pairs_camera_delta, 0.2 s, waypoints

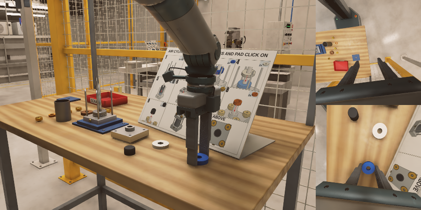R 101 127 668, 1 97 24, 62 -19 76, 47. L -640 -473 1268, 1 97 24, -79 -14 60, 70. Base. Camera 1140, -1 -97 -24

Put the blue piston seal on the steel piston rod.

R: position x=-2 y=-6 z=+0 grip=-10 | L: position x=+0 y=+0 z=+0 | base forward=+0 left=+0 turn_left=+0.0
